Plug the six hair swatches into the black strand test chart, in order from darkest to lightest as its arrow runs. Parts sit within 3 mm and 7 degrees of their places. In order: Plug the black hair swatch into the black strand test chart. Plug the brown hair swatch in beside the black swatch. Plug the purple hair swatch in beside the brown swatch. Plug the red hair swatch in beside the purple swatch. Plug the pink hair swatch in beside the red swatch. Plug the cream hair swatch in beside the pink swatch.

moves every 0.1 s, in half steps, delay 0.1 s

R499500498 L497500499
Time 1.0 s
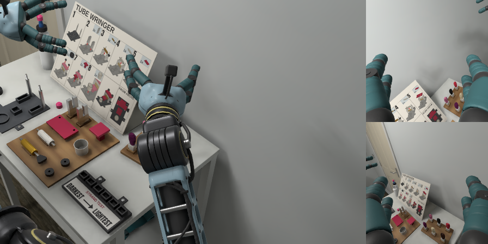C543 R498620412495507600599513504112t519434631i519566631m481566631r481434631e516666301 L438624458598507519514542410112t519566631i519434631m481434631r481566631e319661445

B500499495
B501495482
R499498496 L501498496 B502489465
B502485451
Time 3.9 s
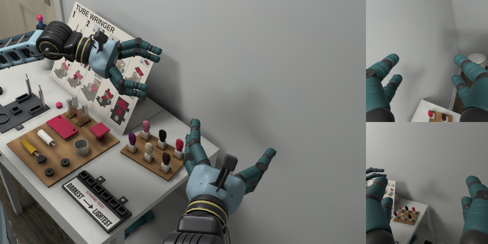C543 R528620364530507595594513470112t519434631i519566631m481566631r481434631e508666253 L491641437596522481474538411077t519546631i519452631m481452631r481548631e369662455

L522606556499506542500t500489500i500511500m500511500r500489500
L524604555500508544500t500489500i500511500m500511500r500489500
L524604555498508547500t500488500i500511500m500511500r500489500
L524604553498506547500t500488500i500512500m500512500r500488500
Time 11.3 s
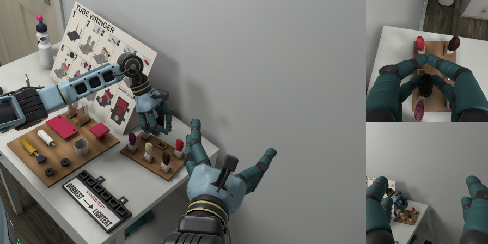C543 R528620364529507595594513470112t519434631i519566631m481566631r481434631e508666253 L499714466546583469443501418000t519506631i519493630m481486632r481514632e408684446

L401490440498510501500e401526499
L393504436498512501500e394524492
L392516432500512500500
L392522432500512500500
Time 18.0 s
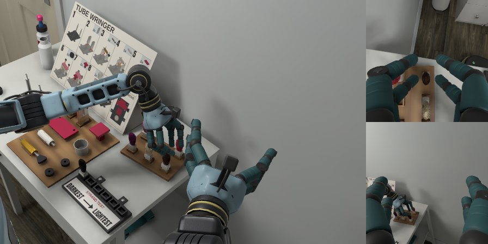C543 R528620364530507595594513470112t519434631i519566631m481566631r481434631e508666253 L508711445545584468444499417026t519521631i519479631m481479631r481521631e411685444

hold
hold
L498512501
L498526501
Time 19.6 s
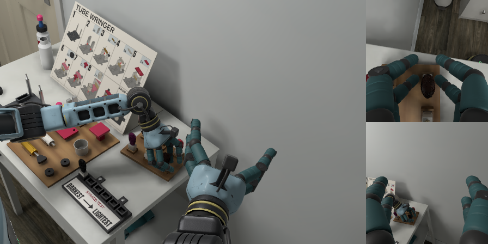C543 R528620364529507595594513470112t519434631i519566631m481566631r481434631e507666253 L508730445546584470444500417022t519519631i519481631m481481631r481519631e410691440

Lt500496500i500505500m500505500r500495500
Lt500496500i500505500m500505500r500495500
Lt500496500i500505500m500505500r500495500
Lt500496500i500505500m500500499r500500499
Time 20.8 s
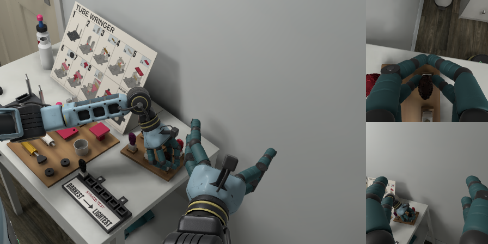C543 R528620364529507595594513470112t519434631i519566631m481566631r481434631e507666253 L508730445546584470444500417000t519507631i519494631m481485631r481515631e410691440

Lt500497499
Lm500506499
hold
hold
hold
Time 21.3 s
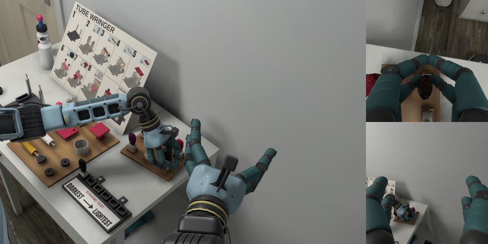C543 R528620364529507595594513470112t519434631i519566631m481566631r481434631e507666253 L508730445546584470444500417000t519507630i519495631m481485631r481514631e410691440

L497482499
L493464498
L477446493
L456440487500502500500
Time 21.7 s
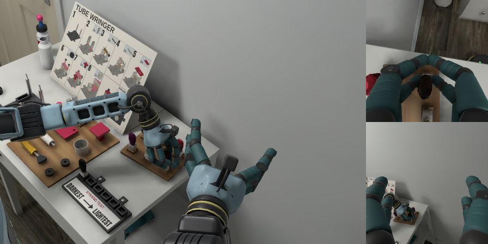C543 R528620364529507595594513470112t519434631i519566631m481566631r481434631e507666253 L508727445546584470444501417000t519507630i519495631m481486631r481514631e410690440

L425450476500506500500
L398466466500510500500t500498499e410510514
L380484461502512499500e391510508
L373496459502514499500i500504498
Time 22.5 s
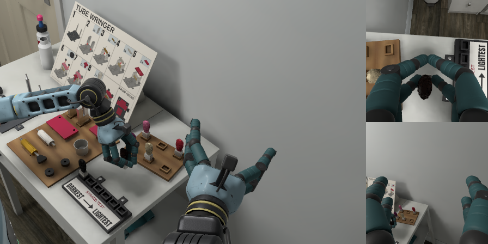C543 R528620364529507595594513470112t519434631i519566631m481566631r481434631e507666253 L475718435544584468437504423000t519507630i519495630m481486631r481514631e376689444

L400520465501510502500
L424522472
L455526483
L479528492
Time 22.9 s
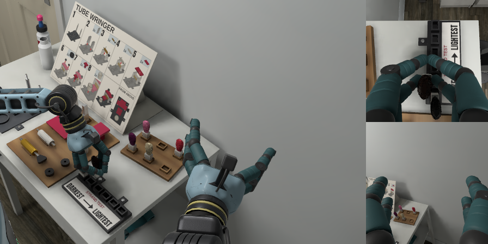C543 R528620364529507595594513470112t519434631i519566631m481566631r481434631e507666253 L457721429543584467433505426000t519507630i519495630m481486631r481514631e357680442

L492520496
hold
L497502499500502500500
hold
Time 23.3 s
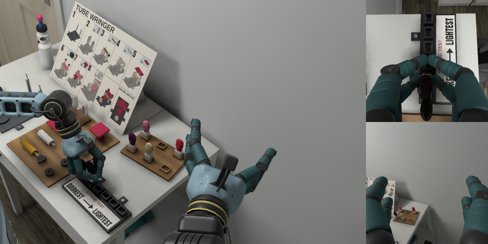C543 R528620364529507595594513470112t519434631i519566631m481566631r481434631e508666253 L454725428542584466432504427000t519507630i519495630m481486631r481514631e355679441

Lt500498499
hold
L497502499502498499500
L497504499
L497506499
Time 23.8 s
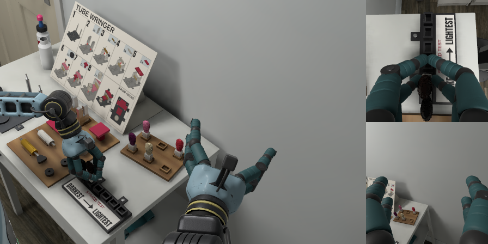C543 R528620364529507595594513470112t519434631i519566631m481566631r481434631e507666253 L454725428542584466432504427000t519508630i519495630m481486631r481514631e355679441

L497504499502500499500i500503498
L497506499
L497506499t500499499
L497508499
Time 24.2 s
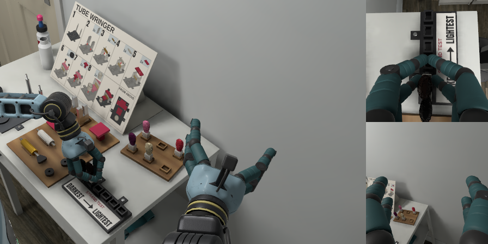C543 R528620364529507595594513470112t519434631i519566631m481566631r481434631e507666253 L454727428542584467432505427000t519507630i519494630m481486631r481514631e354679441

L497506499
L497504499t500498500i500503499
hold
hold
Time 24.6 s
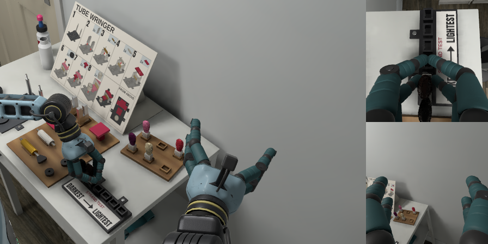C543 R528620364529507595594513470112t519434631i519566631m481566631r481434631e507666253 L454728428542584467432505427000t519508630i519495630m481486631r481514631e354680441

Li500504499
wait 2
L499504498
L499508498
L500510500
L498510501
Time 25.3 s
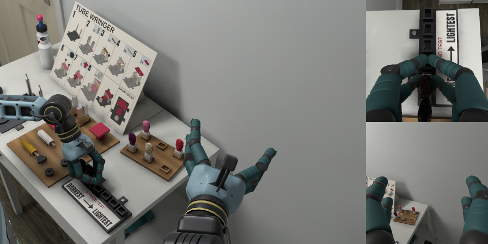C543 R528620364530507595594513470112t519434631i519566631m481566631r481434631e507666253 L454729428542584467432505427000t519508631i519495631m481486631r481514631e354680441

L497508499
Lr500495498
L497502499t500502500i500499500m500503499r500498499
Lt500509501i500490501m500497500r500503500
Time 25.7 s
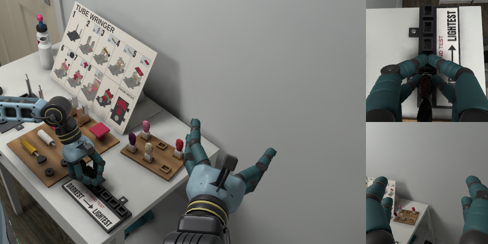C543 R528620364529507595594513470112t519434631i519566631m481566631r481434631e507666253 L454730428542584467432505427000t519508631i519495631m481486631r481514631e354681440

Lt500514500i500484500m500494499r500506500
Lm500494500r500507500
Lt500506500i500491500r500505500
Lr500502500
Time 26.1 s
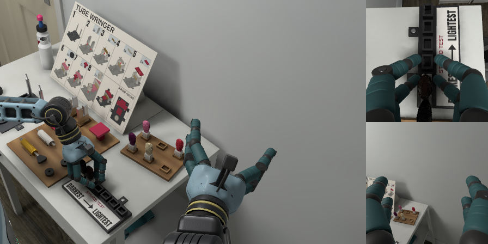C543 R528620364529507595594513470112t519434631i519566631m481566631r481434631e507666253 L454731428542584467432505427022t519520631i519482631m481481631r481519631e354681440

hold
Lt500499500i500501500
Li500501500
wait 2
L499484498
L499466498
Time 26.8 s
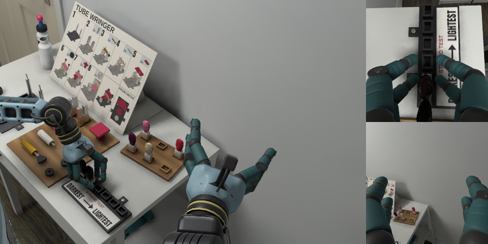C543 R528620364529507595594513470112t519434631i519566631m481566631r481434631e507666253 L454730428542584467432505427026t519521631i519479631m481479631r481521631e354681440

L500436500
L501414502
L508408510500498500500
L518414524498496501500e524486524
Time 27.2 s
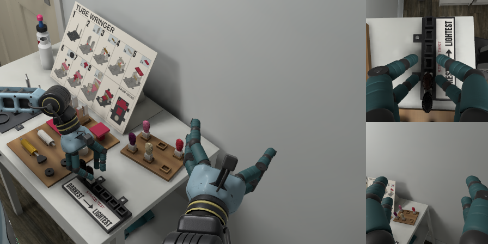C543 R528620364530507595594513470112t519434631i519566631m481566631r481434631e507666253 L454719428542585467432506427025t519521631i519479631m481479631r481521631e354677443

L534432546496494501500e544502526
L551452566496492501500e562516524
L563474583496490501500e576526521
L569490591496488501500
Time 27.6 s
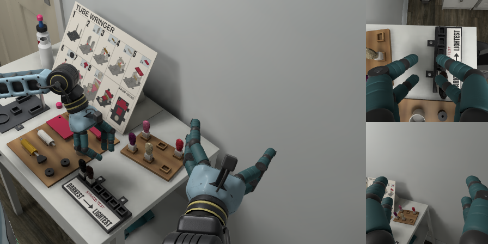C543 R528620364530507595594513470112t519434631i519566631m481566631r481434631e508666253 L461708437543584468435504424025t519521631i519479631m481479631r481521631e361676447

L573502594496486501500
L572508592496486501500
L565514584498488501500
L555516573500490500500
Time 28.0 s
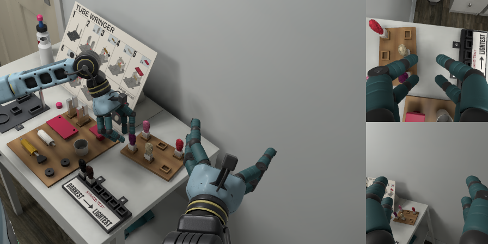C543 R528620364530507595594513470112t519434631i519566631m481566631r481434631e508666253 L474708454544584468441500419025t519521631i519479631m481479631r481521631e377681450

L539518550
L523518532
L511512515
hold
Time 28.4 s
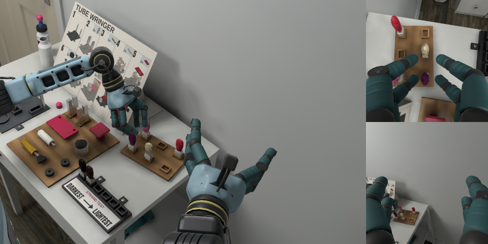C543 R528620364530507595594513470112t519434631i519566631m481566631r481434631e508666253 L481711463545584469443499418025t519521631i519479631m481479631r481521631e387682450

L500502500
hold
L497500499
L497502499
L497512499
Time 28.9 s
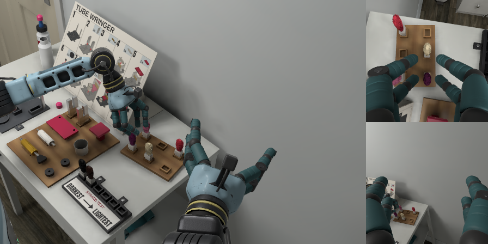C543 R528620364530507595594513470112t519434631i519566631m481566631r481434631e508666253 L481712463545584469444500417025t519521631i519479631m481479631r481521631e388682450

L497526499
L496548499499498498500
L496564499
L497572499
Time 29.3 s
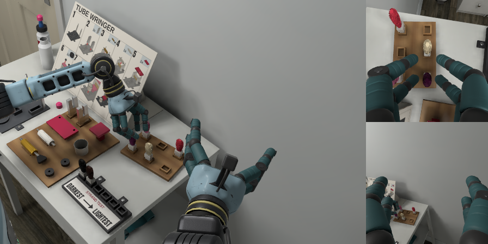C543 R528620364529507595594513470112t519434631i519566631m481566631r481434631e508666253 L481717463545584469444500417025t519521631i519479631m481479631r481521631e387683450

L497568497
L499552498e506520485
L497534499
L499516498
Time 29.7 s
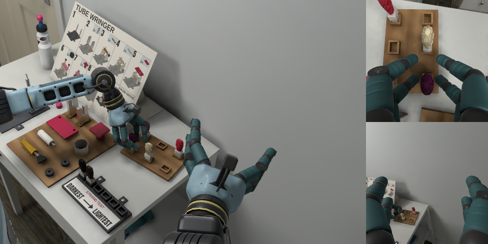C543 R528620364530507595594513470112t519434631i519566631m481566631r481434631e508666253 L481729463546583469444500417025t519521631i519479631m481479631r481521631e387687447

L497506499
hold
Lt500495500i500505500m500505500r500495500
hold
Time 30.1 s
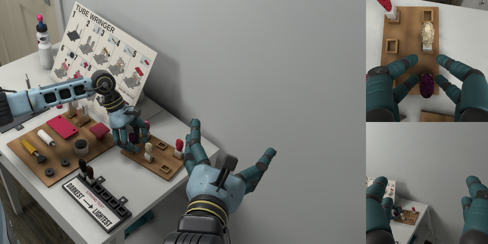C543 R528620364529507595594513470112t519434631i519566631m481566631r481434631e507666253 L481730463546583470445500417025t519521631i519480631m481479631r481521631e387688446

Lt500495500i500505500m500505500
Lt500495500i500505500m500505500r500495500
Lt500495500i500505500m500505500r500495500
Lt500495500i500505500m500505500r500495500
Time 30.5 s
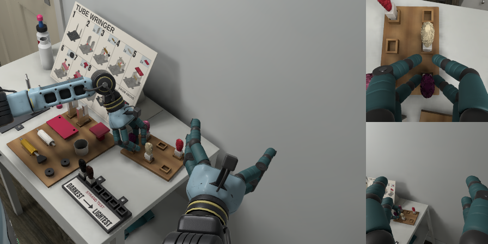C543 R528620364529507595594513470112t519434631i519566631m481566631r481434631e507666253 L481730463546583470445500417012t519514631i519486631m481485631r481515631e387688446

Lt500495500i500505500m500500499r500501500
Lt500495500i500505500m500500499
Lt500495500i500505500
Lt500496500i500505500
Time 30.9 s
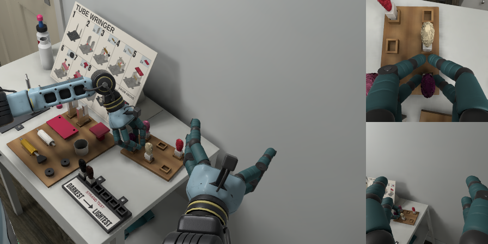C543 R528620364529507595594513470112t519434631i519566631m481566631r481434631e507666253 L481730463546584470445500417000t519508631i519492631m481485631r481516631e387688446

Lt500498498i500504498m500505498r500494498
Lt500495497i500509495m500511496r500488496
Lt500498498i500503497m500506498r500494498
hold
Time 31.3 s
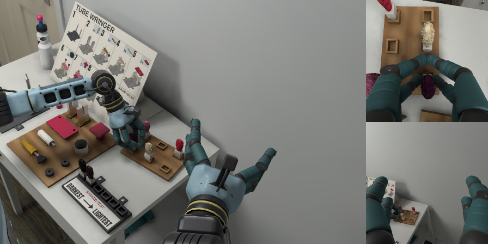C543 R528620364529507595594513470112t519434631i519566631m481566631r481434631e507666253 L481730463546583470445500417000t519506630i519493630m481486631r481515631e387688446

Li500503499
Li500503499
L497496499
L497484499
L497468497
L491448484500502500500
L482436464498504501500
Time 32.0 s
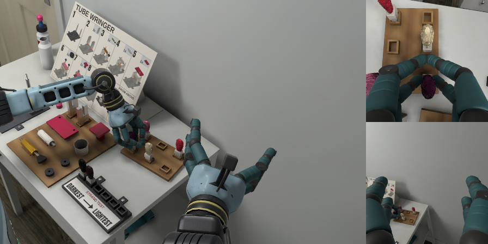C543 R528620364529507595594513470112t519434631i519566631m481566631r481434631e507666253 L481728463546584470445500417000t519506630i519493630m481486631r481515631e386687447

L466440435498508501500
L455454412497510503500
L448466397497514503500
L444472392496516501500e446492495
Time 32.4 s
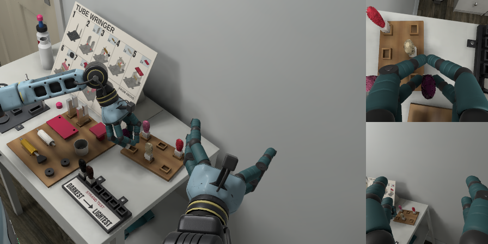C543 R528620364529507595594513470112t519434631i519566631m481566631r481434631e507666253 L476718454544584468442500419000t519506630i519493630m481486631r481515631e380684448

L443474390496516501500
L444478392494516502500
L450494403495514504500
L456516417495512504500
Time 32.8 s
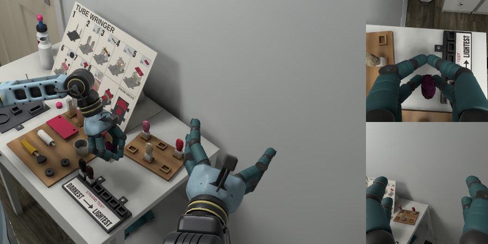C543 R528620364529507595594513470112t519434631i519566631m481566631r481434631e508666253 L467713435541584464435499424000t519506630i519493630m481486631r481515631e369682447

L471544442
L482564464498506501500
L490562482
L493546492
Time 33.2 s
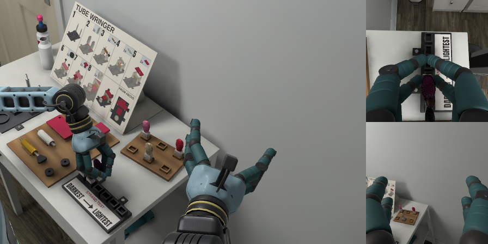C543 R528620364529507595594513470112t519434631i519566631m481566631r481434631e508666253 L461719423538584460431496428000t519506630i519493630m481486631r481515631e364681445

L497524499
hold
hold
L497498499
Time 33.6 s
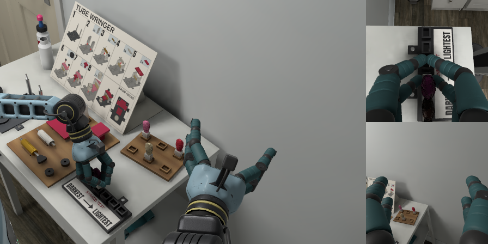C543 R528620364529507595594513470112t519434631i519566631m481566631r481434631e508666253 L460725422537584460430496428000t519506630i519493630m481486631r481515631e363683444

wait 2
L497502499
L497504499503500501500
L497506499
L499506498
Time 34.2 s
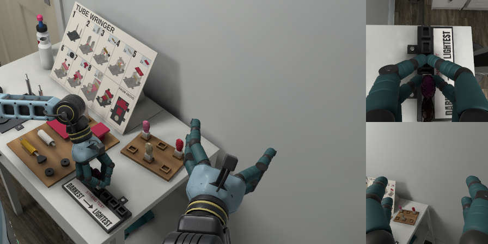C543 R528620364529507595594513470112t519434631i519566631m481566631r481434631e508666253 L460726422537584460430496428000t519506630i519493630m481486631r481515631e363683444

L499508498
L497508499
L497508499
L498506501
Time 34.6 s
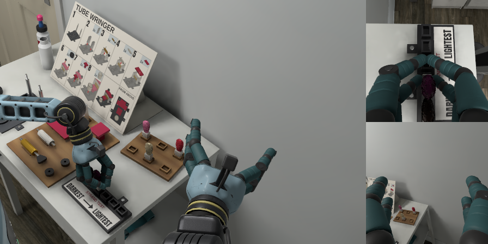C543 R528620364529507595594513470112t519434631i519566631m481566631r481434631e508666253 L460727422537584461430497428000t519506630i519493630m481486631r481515631e363683444

hold
hold
L499500498
hold
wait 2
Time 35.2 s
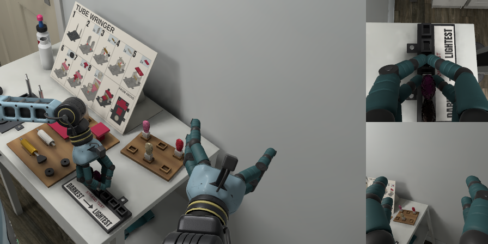C543 R528620364529507595594513470112t519434631i519566631m481566631r481434631e508666253 L460728422537584461430497428000t519506630i519493630m481486631r481515631e364684444

L497504499
L497508499
L497510499
L497508499
L497506499
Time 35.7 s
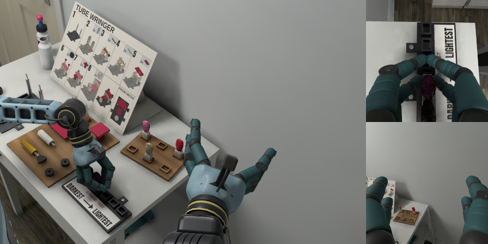C543 R528620364529507595594513470112t519434631i519566631m481566631r481434631e508666253 L460730422537584460431497428000t519506630i519493630m481486631r481515631e363684443

L498504501t500499500m500505499
Lt500503500i500499499m500502499r500498499
Lt500510501i500492501m500497500r500503500
Lt500513501i500487501m500493500r500506500
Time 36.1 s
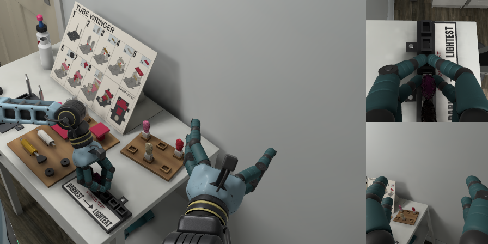C543 R528620364529507595594513470112t519434631i519566631m481566631r481434631e508666253 L460730422537584460430497428000t519508630i519492630m481486631r481515631e363684443

L499500498t500511501i500488501m500493500r500506500
Lt500506500r500504500
Lm500498500
hold
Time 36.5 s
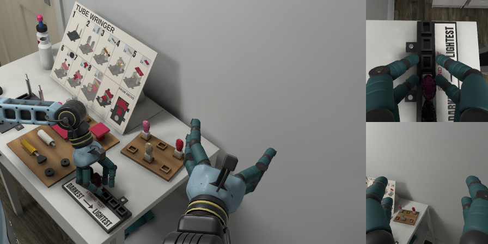C543 R528620364529507595594513470112t519434631i519566631m481566631r481434631e508666253 L460731422537584461431497428025t519521631i519480631m481479631r481521631e364684443

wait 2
L497484499
L497466499
L498434501e503486510
L501410502
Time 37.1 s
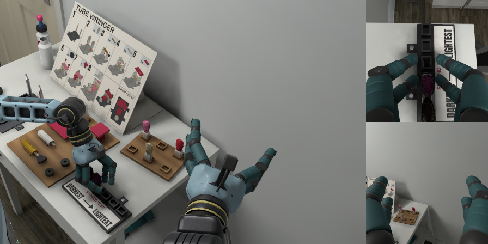C543 R528620364529507595594513470112t519434631i519566631m481566631r481434631e508666253 L460727422537584461431497428026t519521631i519479631m481479631r481521631e363683444

L513400508500498500500
L529408518
L553430533499496498500
L572454548499494498500
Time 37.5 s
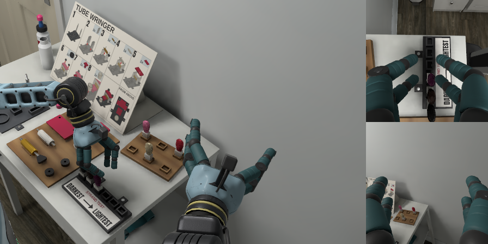C543 R528620364530507595594513470112t519434631i519566631m481566631r481434631e507666253 L464710424537584461431497427026t519521631i519479631m481479631r481521631e367681447

L588478558499492498500
L598492561499490498500
L601502564501490496500
L603504563503488495500
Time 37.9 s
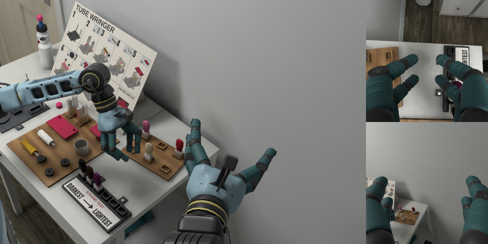C543 R528620364530507595594513470112t519434631i519566631m481566631r481434631e507666253 L480706435539584462435496424026t519521631i519479631m481479631r481521631e383684449

L601506566503488495500
L601506566503488495500e601492488
L601506566503488497500
L601508564503490497500
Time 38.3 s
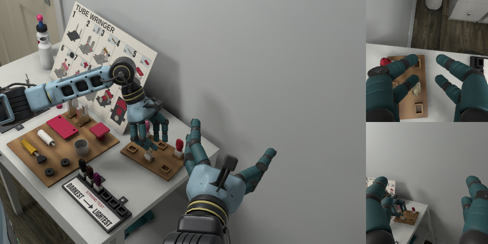C543 R528620364530507595594513470112t519434631i519566631m481566631r481434631e507666253 L498707447543583464439497421026t519521631i519479631m481479631r481521631e401684448

L593510560503490497500
L580514552503492497500
L556518536
L533518523
